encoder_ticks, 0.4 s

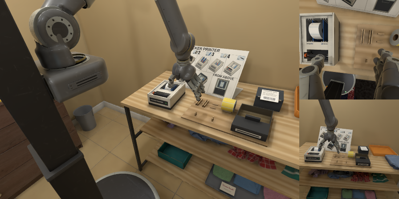R joints 7 47 -20 118 76 31 -24, 553 -155 141, 26 13 -96, 12 -99 -10, 152, tips 0 -89 176, 30 93 177, 0 87 179, -30 93 177. Torso joints 923. Base. Camera -122 -580 572, 59 62 -52, 67 -73 -11
2130,2586,1820,3395,2915,2404,1774,152,0,-89,176,30,93,177,0,87,179,-30,93,177,923,0,0,2048

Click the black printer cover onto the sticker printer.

2205,2639,1780,3282,2804,2471,1798,152,0,-93,176,30,91,178,0,90,178,-30,90,178,923,0,0,2048
